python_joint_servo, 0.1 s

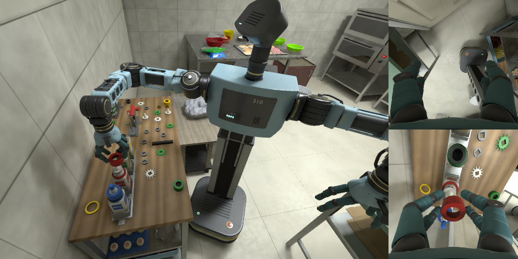R joints 57 90 -50 110 93 -96 -112, 392 -431 1088, 0 1 -100, -68 74 0, 28, tips 19 -24 130, 19 21 129, -19 31 131, -19 -31 131. L joints 106 86 -89 124 -79 104 -50, 362 340 1140, 0 0 -100, 0 -100 0, 112, tips 19 66 131, 19 -66 131, -19 -66 131, -19 66 131. Torso joints 781. Base. Camera 724 -18 1628, -72 -22 -66, -33 94 5
right.servo_j([0.992, 1.574, -0.868, 1.925, 1.621, -1.683, -1.958])
right.gripper.move(0.028)
right.move_thumb(0.019, -0.024, 0.130)
right.move_index(0.019, 0.021, 0.129)
right.move_middle(-0.019, 0.031, 0.131)
right.move_ring(-0.019, -0.031, 0.131)
left.servo_j([1.858, 1.498, -1.550, 2.169, -1.377, 1.811, -0.876])
left.gripper.move(0.112)
left.move_thumb(0.019, 0.066, 0.131)
left.move_index(0.019, -0.066, 0.131)
left.move_middle(-0.019, -0.066, 0.131)
left.move_ring(-0.019, 0.066, 0.131)
torso.move(0.781)
base.move(0.000, 0.000, 0.000)

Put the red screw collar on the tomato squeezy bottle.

right.servo_j([0.981, 1.577, -0.873, 1.889, 1.605, -1.667, -2.150])
right.gripper.move(0.029)
right.move_thumb(0.019, -0.025, 0.130)
right.move_index(0.019, 0.021, 0.130)
right.move_middle(-0.019, 0.021, 0.130)
right.move_ring(-0.019, -0.021, 0.130)
base.move(0.000, 0.000, 0.001)
